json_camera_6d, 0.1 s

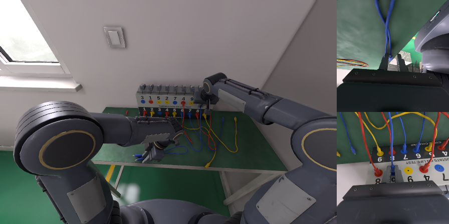R 182 -39 637, 2 30 95, -100 -4 4, 10. L -109 219 533, -56 70 45, 21 64 -73, 22. Base. Camera 1335, 0 -75 -66
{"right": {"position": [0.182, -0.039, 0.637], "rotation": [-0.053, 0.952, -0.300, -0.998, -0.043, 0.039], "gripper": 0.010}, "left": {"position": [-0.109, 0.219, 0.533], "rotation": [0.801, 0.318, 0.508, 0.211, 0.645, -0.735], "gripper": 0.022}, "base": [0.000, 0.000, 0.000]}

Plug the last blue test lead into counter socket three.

{"right": {"position": [0.184, -0.051, 0.650], "rotation": [-0.048, 0.965, -0.258, -0.998, -0.039, 0.043], "gripper": 0.000}, "left": {"position": [-0.113, 0.215, 0.539], "rotation": [0.801, 0.317, 0.507, 0.211, 0.644, -0.735], "gripper": 0.022}, "base": [0.000, 0.000, 0.000]}
